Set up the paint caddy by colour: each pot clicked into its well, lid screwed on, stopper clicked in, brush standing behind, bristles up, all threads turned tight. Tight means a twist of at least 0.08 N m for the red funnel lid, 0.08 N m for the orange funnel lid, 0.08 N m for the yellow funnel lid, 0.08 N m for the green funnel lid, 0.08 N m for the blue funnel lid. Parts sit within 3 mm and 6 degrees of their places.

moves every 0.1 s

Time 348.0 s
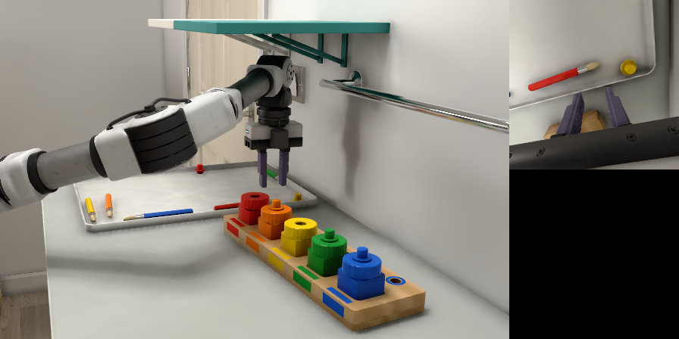C516 R512591541500600500594500533032e466550462

R539512529500490499500
R533509519500493499500
R523505511500496499500
R513502504
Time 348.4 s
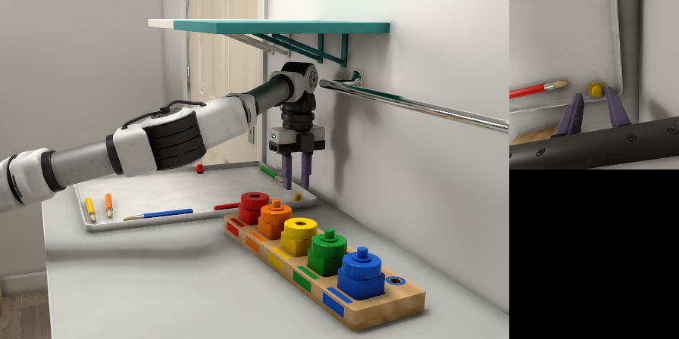C516 R524595548500600500591500542032e468554479

hold
hold
hold
R500502499
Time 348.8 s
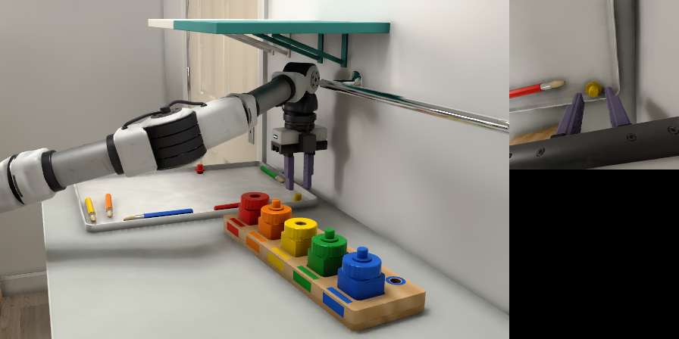C516 R524595548500600500591500542032e468554479

R500505499501500500500
R501510498
R500512499
R500511499
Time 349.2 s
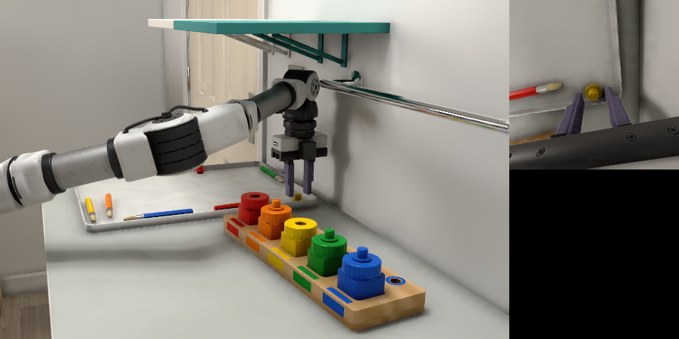C516 R524599548500600501591499542032e469556478

R500507499
hold
R500501500
R500500501500499500476
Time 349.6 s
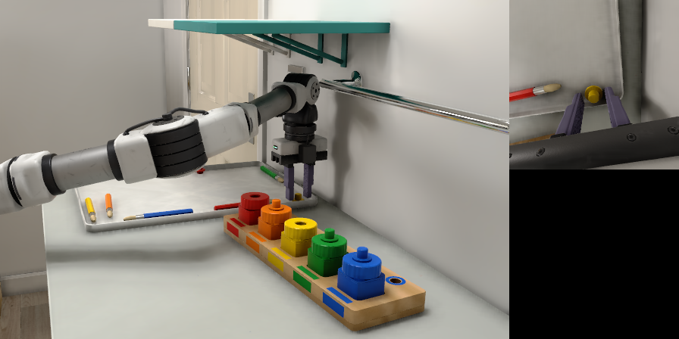C516 R524600548500600500591499542032e469556477

hold
R500500500500500500500
hold
hold
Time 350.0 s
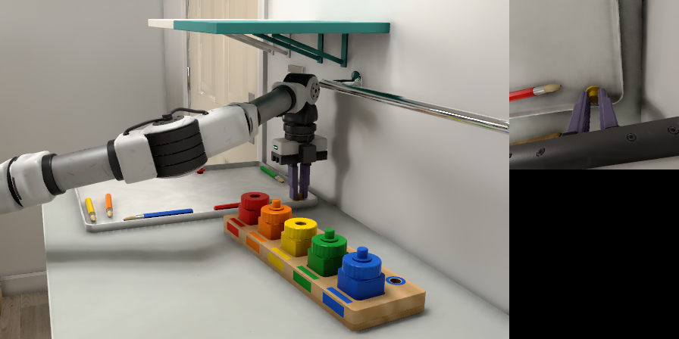C516 R524600548500600500591499542013e469556477

hold
hold
R500500500500500500494
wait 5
R497496499
R492491496
R481485490
R469482484500500501500
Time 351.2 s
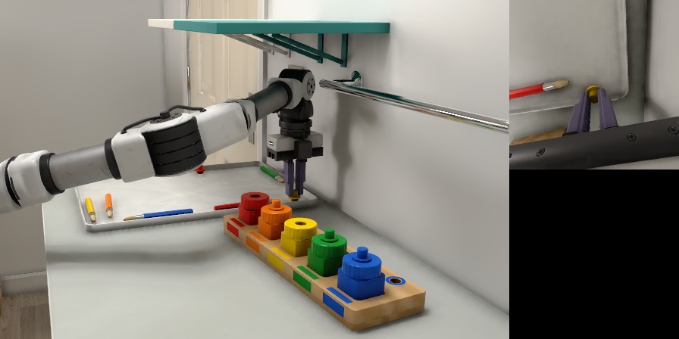C516 R521597546501600501591499542013e468554473

R457483478
R450485473
R447486470
R447487468
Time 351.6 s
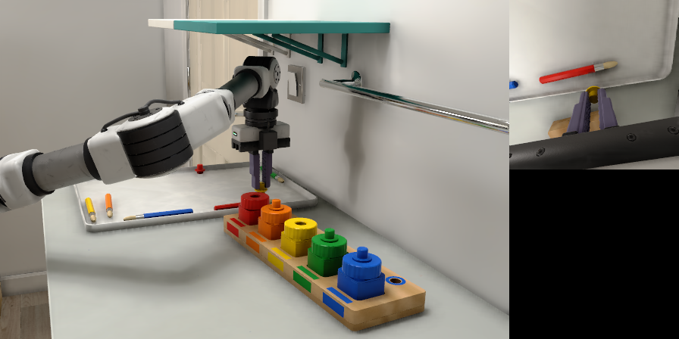C516 R502590535501600501591498542013e464550454

R450489465499500502500
R453490461
R459491457
R466492453
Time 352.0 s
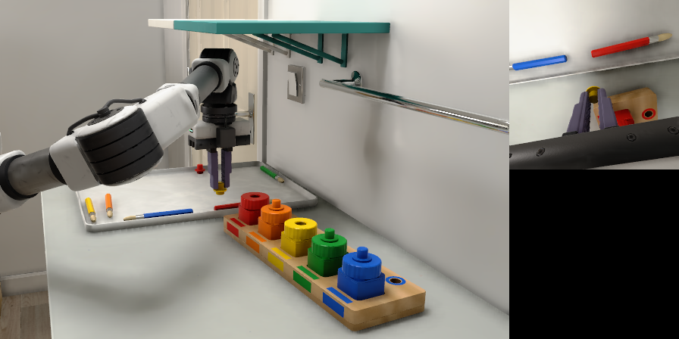C516 R482585519501600500591499542013e455547434

R480494448
R494495446e468501458
R512496447e469496466
R526496450500500501500e476499475
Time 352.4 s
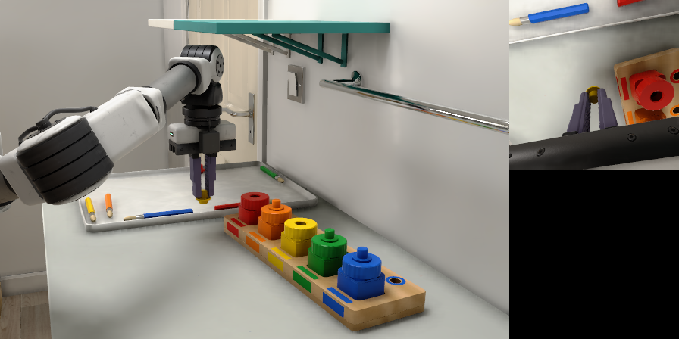C516 R480583497501600500591499542013e443547417

R538497455
R545497460
R550497465e502500502
R552497468e503489508
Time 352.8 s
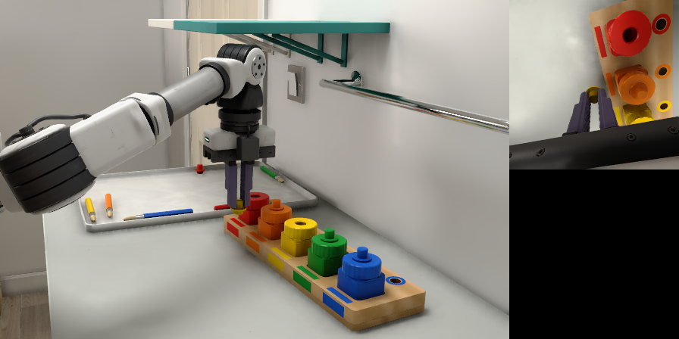C516 R497582480499600501591501542013e440549414

R552497471500500498500e508489513
R550496475
R539497482
R526498489
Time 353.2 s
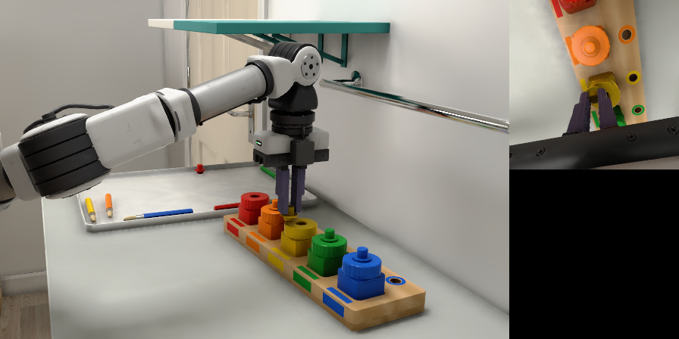C516 R517581469499600501591500542013e445546420

R512499495
R504500499
R501500500
hold
hold
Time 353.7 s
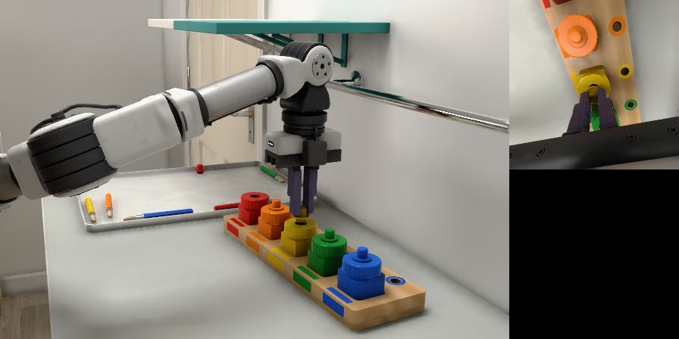C516 R520581468500600501591500542013e446547421

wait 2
R500500501
R500500501499500500500
R500501501
hold
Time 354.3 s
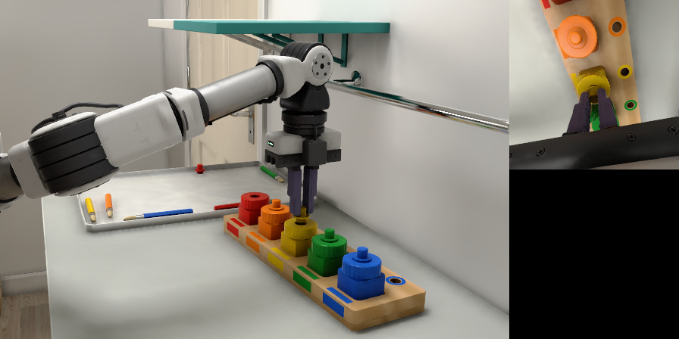C516 R520581468500600500591500542013e446546422

hold
R501501500
R501503501
R500506501
R500509501
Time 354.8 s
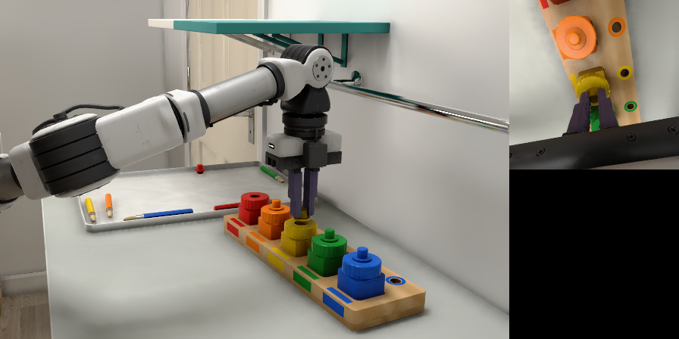C516 R520582468500600500591500542013e446547421

R500513500
R501516500
R501519500
R501521500
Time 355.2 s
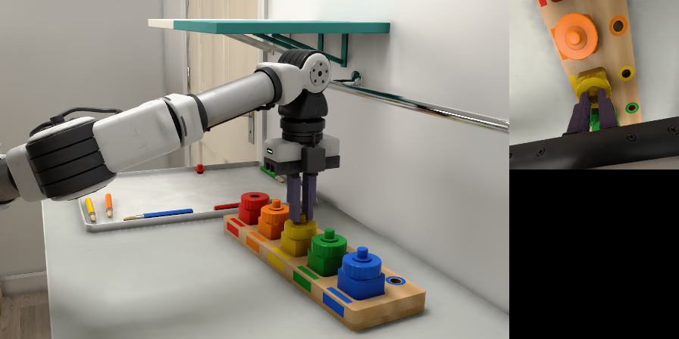C516 R520584468502600500591499542013e446548421

R501523501
hold
hold
R501511500
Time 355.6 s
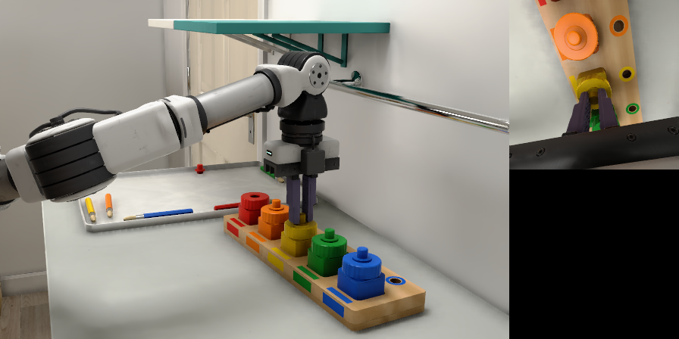C516 R520584468501600500591499542013e446548420

R501502500
R501498501
R501497501
hold
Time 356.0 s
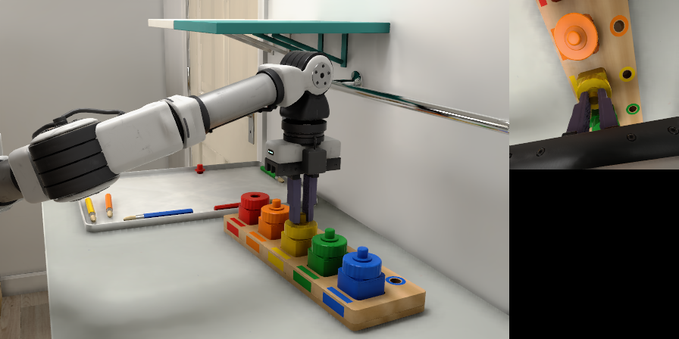C516 R520584468500600500591500542013e446548421

hold
hold
R501499501
R501500501500500500515
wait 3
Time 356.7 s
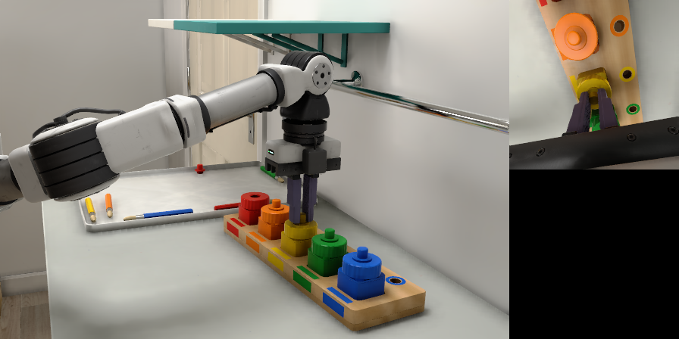C516 R520584468500600499591501542013e447548421

hold
R500500500
hold
hold
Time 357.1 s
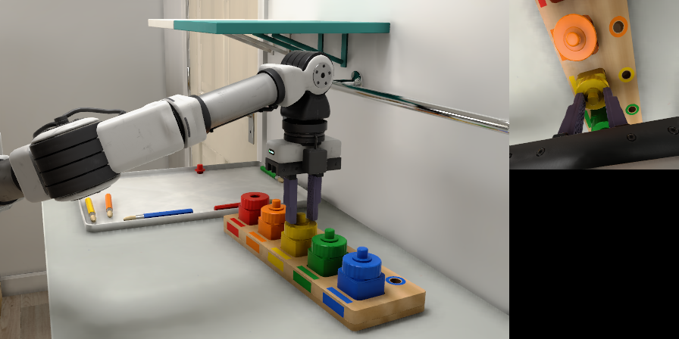C516 R520584468500600500591500542028e447548421

hold
R500495500
R499489500
R496486502
R490488506
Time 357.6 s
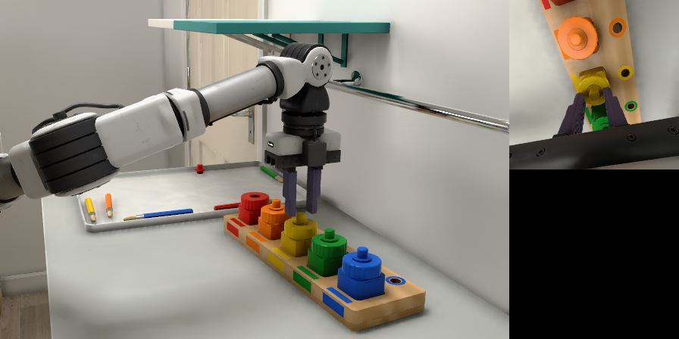C516 R520580469500600500591500542028e446546422

R476494514
R462502523
R454507531
R451509537500501501503
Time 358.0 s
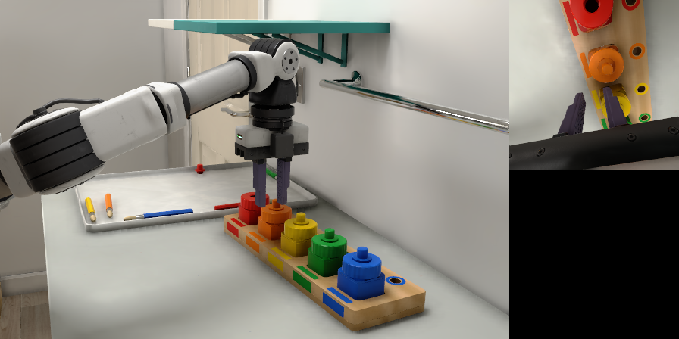C516 R506580477501600499591500542028e442545418

R453510543
R457510548
R462511553
R466510555
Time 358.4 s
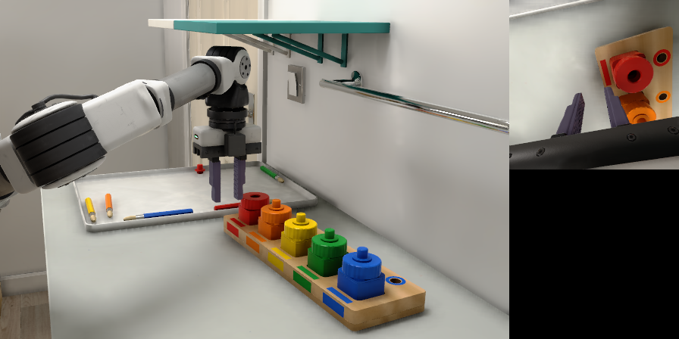C516 R488584497500600499591500542031e443543420

R473509558
R479508560
R484508562e531504545
R488507564e532509550
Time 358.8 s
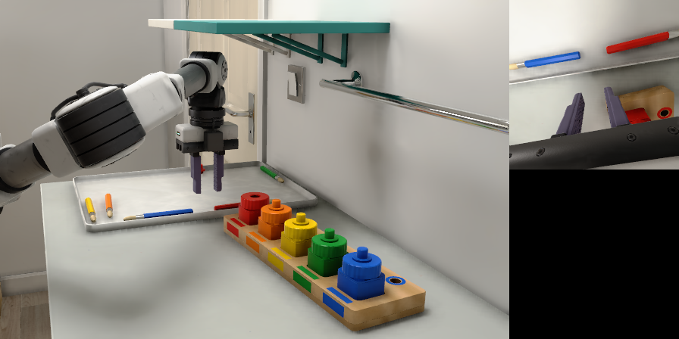C516 R478587522500600499591500542031e454541436

R491507564
R494506564
R496504565
R498503565501500499500
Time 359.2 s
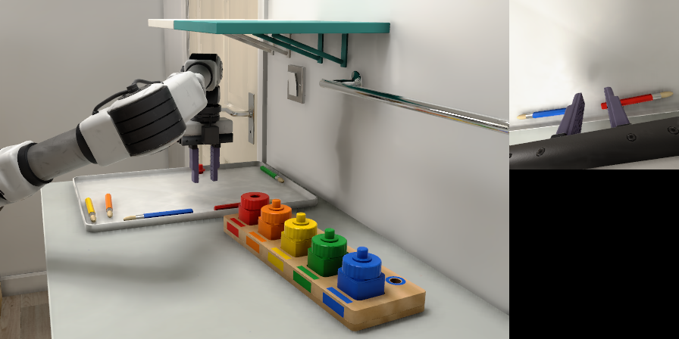C516 R474590549499600499591501542031e463542461

R498502565
R497500565
R496498565
R495497565
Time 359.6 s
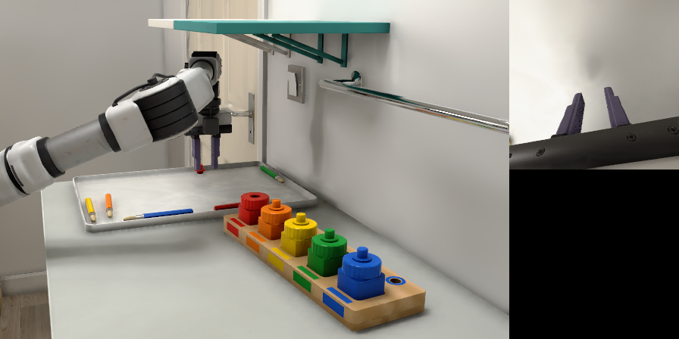C516 R472590577499600499591501541031e464543488

R492496565501499499500
R490496563
R490499554501500499500
R491503542
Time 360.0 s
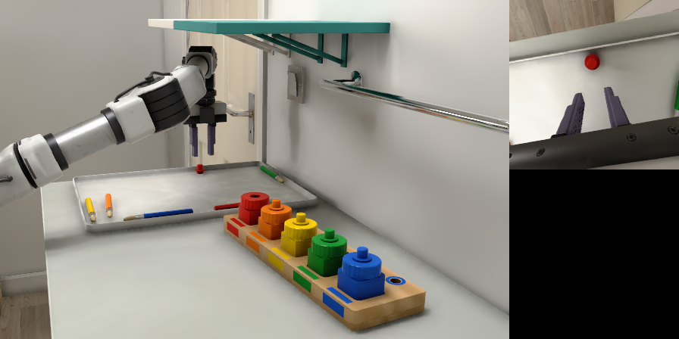C516 R467590603499600499591501542031e457545514

R494506525
R498507512
R501505503
hold
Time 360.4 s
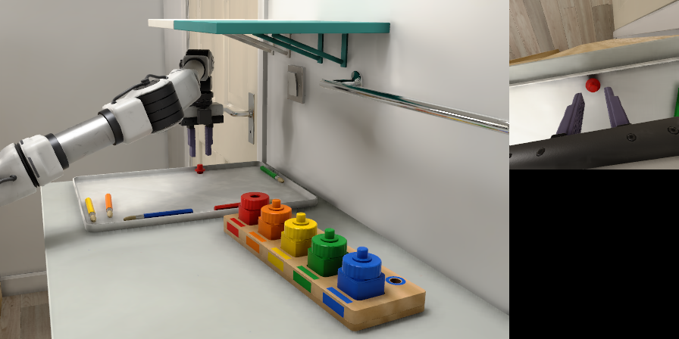C516 R465592610500600500591500542031e454547521

hold
R500500500
hold
R499504500
R498509500
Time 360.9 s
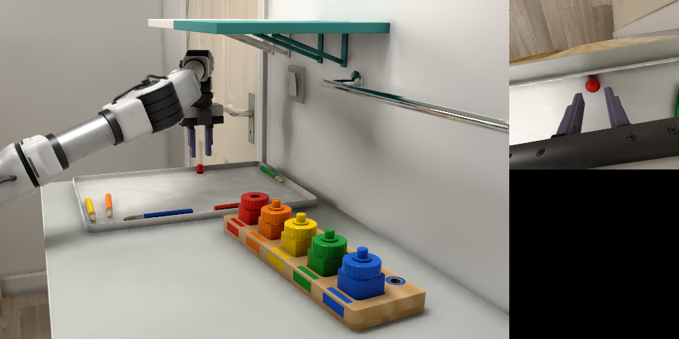C516 R465593610500600500591500542031e454547520

R499515500
R499518500
R499515500
R500510500
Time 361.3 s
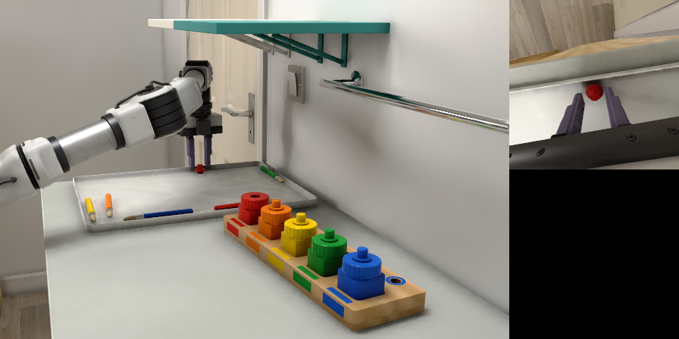C516 R465599610500600500591500542031e456550520

R500505500
R500502500
hold
R500500500500500500477
hold
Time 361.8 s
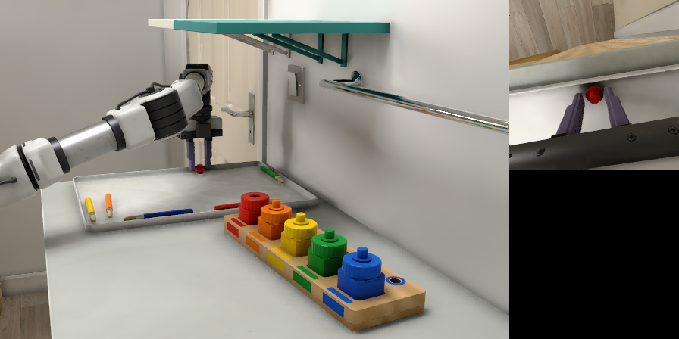C516 R465601610500600500591500542031e456551520

hold
hold
hold
hold
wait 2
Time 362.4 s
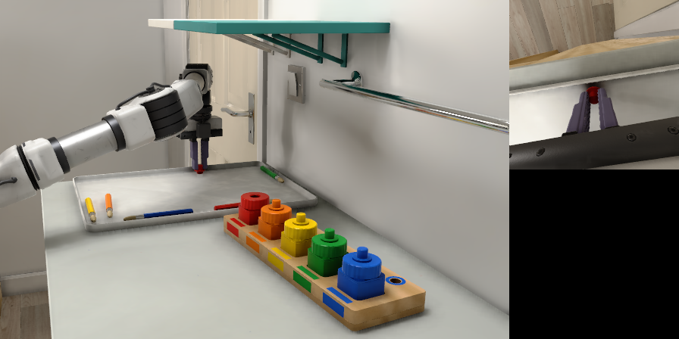C516 R465601610500600500591500542013e456551520

R501495497
R503490493
R507484481
R510482468
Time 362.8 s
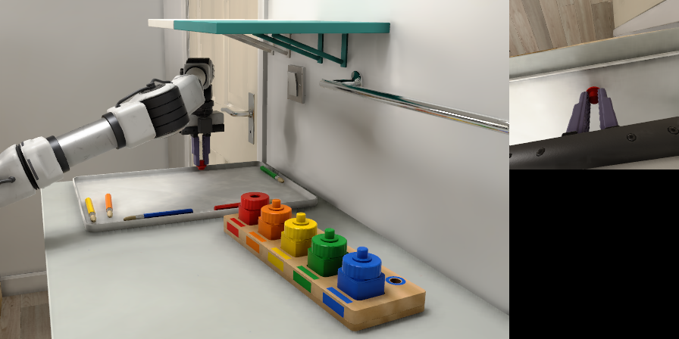C516 R467596604500600500591500542013e457548516

R514482456
R517483449
R518485446
R518486445
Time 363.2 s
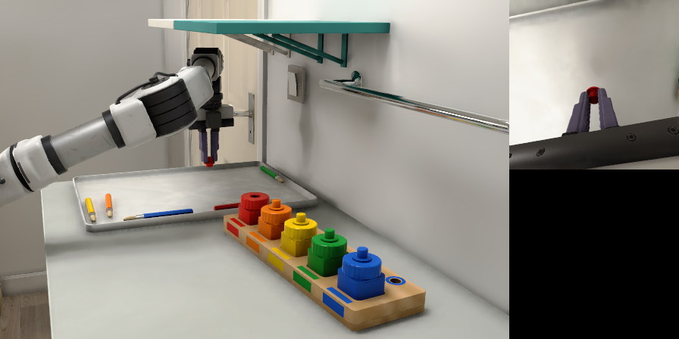C516 R474589583501600501591499542013e463543496

R518488445
R518489445
R518490445
R519490444
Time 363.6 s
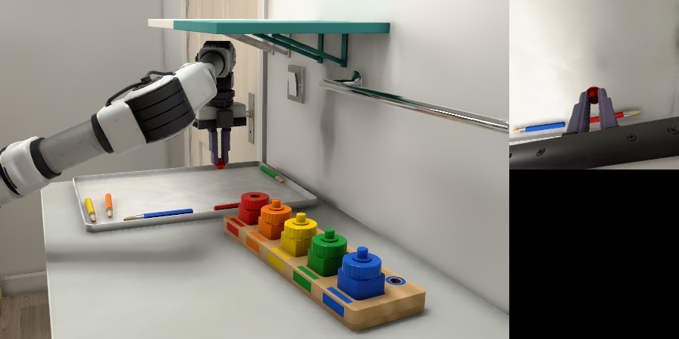C516 R482584560501600501591499542013e464541474

R519492444
R518493445
R518495445
R519496444
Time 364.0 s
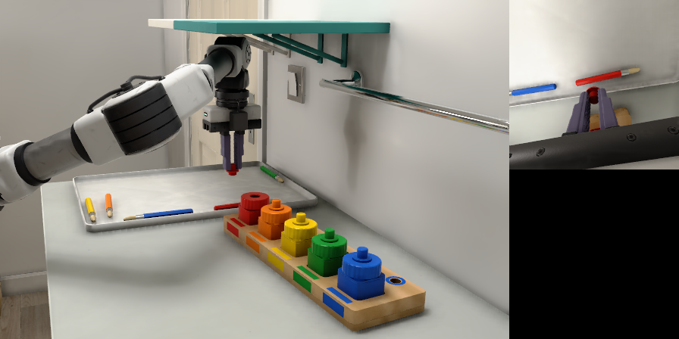C516 R491581536501600501591499542013e461541454

R519497444
R519498445
R518500447
R517501450
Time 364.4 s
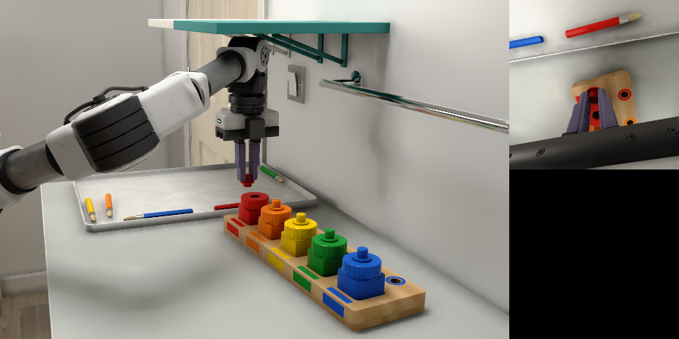C516 R499580513501600501591499542013e455543438

R513501462
R508501476
R504500489
hold
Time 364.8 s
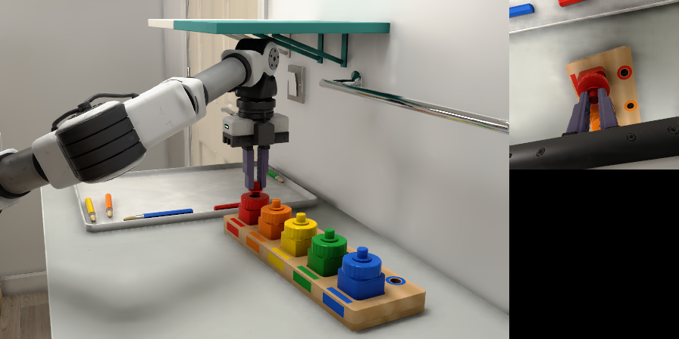C516 R502581504501600501591499542013e452545431

hold
hold
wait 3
R500501500500500501500
hold
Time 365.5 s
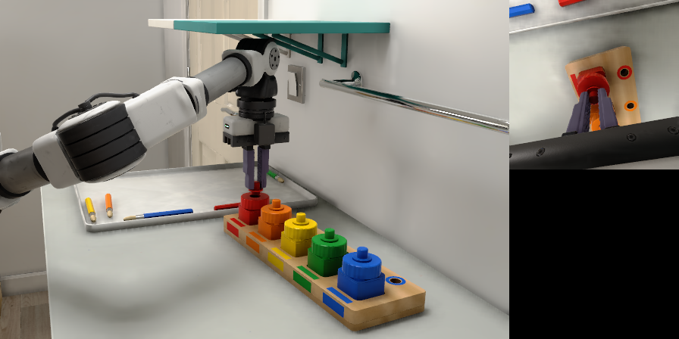C516 R502581504500600500591500542013e452545431

R499502500
R499503500
R499508500
R500512500
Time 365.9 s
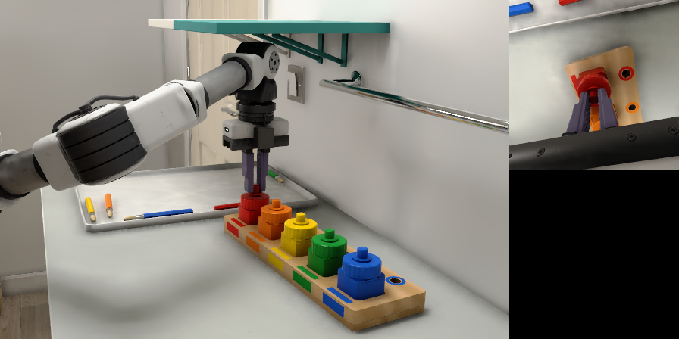C516 R501583504500600500591500542013e453545431

R500515501
R500516501
R500519501
R500522501
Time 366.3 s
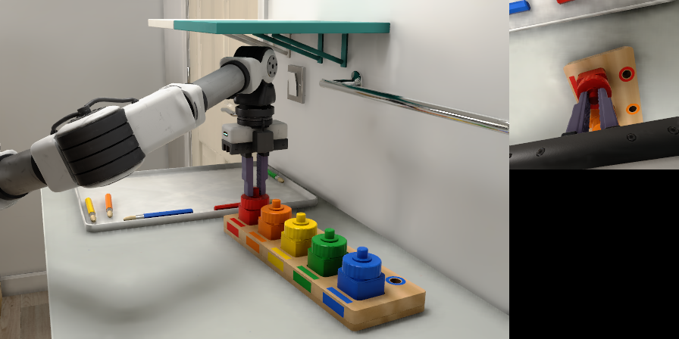C516 R501584504501600500591499542014e453546430

hold
hold
R500511501
R500502501
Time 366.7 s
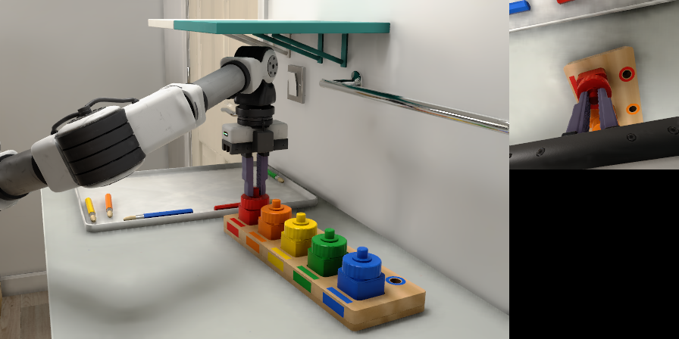C516 R501584504501600500591499542013e453546430

R500499501
R500498501
R500497501
hold
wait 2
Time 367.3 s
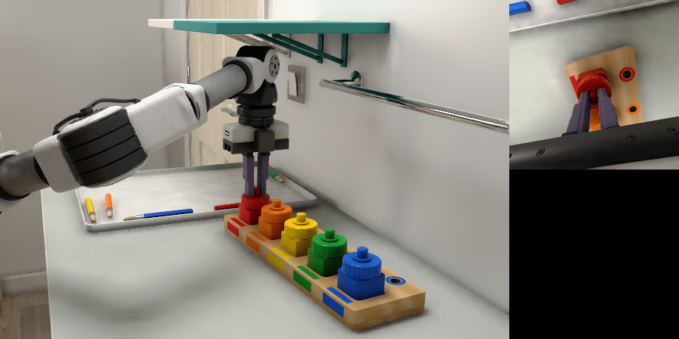C516 R502584504500600500591500542013e453546430

R499499500
R499501500500500501515
hold
hold
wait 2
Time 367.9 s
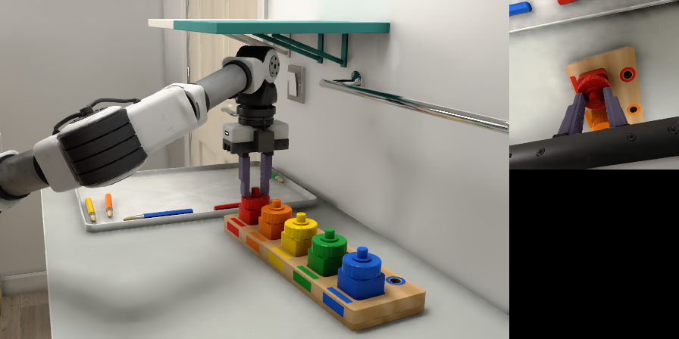C516 R501584504500600500591500542028e453546430

hold
hold
hold
R499497504500499499500
R497493509500497499500
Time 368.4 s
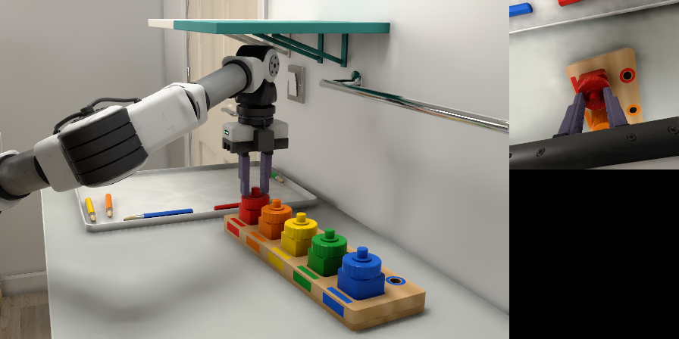C516 R501583505500600500590500543028e453546431

R491493523500492497500
R486496537501487495500
R483500550502482493500
R484503558502477491500
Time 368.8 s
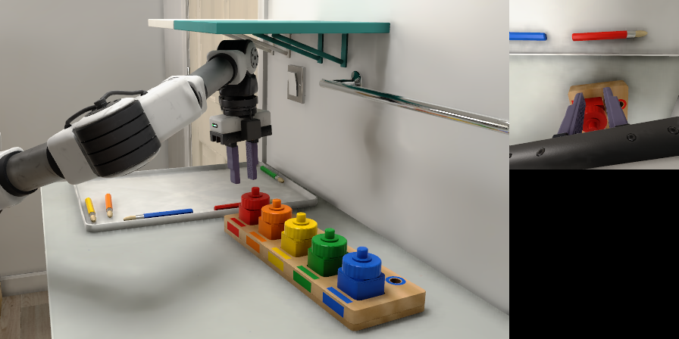C516 R495582522508600503579492561028e456544437

R489504563501474490500
R495504565500473489500
R501504566499472488500
R506503565498472487500
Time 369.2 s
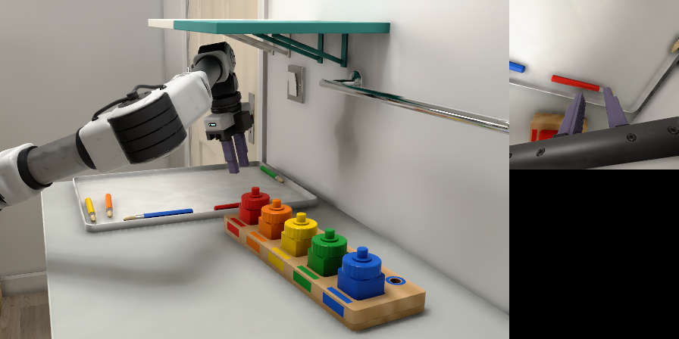C516 R493584549522597508547482587028e463544455

R511503565497473487500
R516503564497474487500
R521504563496474486500
R525504562494474486500
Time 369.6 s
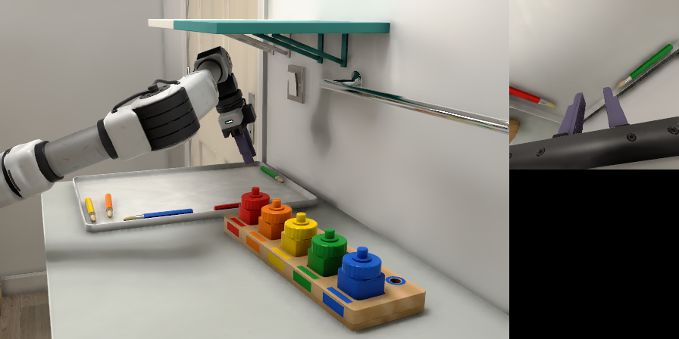C516 R500585577536592513507483598028e465545477

R528504561493474485500
R530505559493475485500
R528508551493478486500
R524511541494483488500
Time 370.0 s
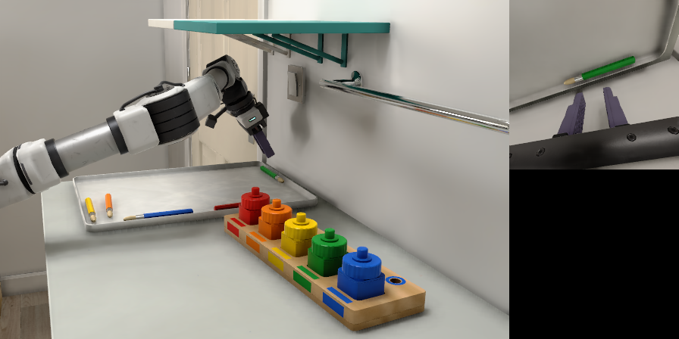C516 R510588600548586518472496596028e463548499

R516511525496489492500
R509510512498495496500
R505506503
hold
